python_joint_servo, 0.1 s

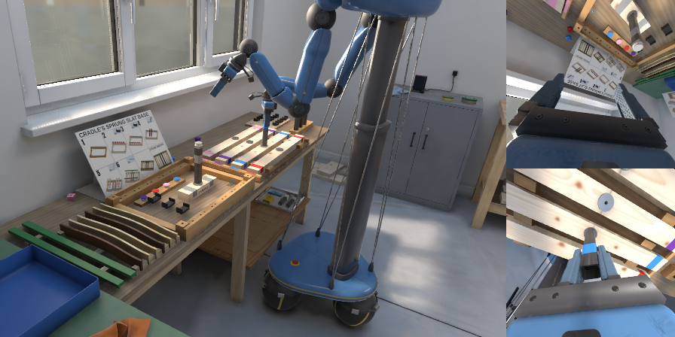R joints -39 15 83 0 -99 169, 429 70 169, 0 0 -100, 77 -64 0, 30. L joints 40 1 140 0 -106 0, 386 475 401, 44 38 -82, -65 76 0, 94. Torso joints 829. Base. Camera -824 1576 790, 60 -68 -41, -73 -68 7
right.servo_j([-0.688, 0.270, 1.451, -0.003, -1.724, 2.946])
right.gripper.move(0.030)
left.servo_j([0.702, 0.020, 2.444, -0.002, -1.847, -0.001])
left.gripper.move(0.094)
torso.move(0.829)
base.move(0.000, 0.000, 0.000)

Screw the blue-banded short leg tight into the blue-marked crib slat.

right.servo_j([-0.688, 0.271, 1.450, -0.003, -1.723, 2.944])
right.gripper.move(0.044)
